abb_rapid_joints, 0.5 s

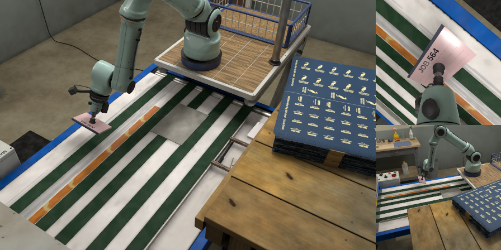R joints 0 45 -12 125 -14 -14 -132, 764 -230 85, 39 -14 -91, -62 -77 -15, 0. Camera 1451 590 995, -64 -38 -67, -53 85 2
MoveAbsJ [0.4,45.1,-11.7,124.6,-14.1,-13.8,-132.2], vmax, fine, tool0;
g_MoveTo 0.0;

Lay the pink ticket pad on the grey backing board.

MoveAbsJ [-9.4,40.9,-10.3,140.1,-3.5,-22.0,-133.3], vmax, fine, tool0;
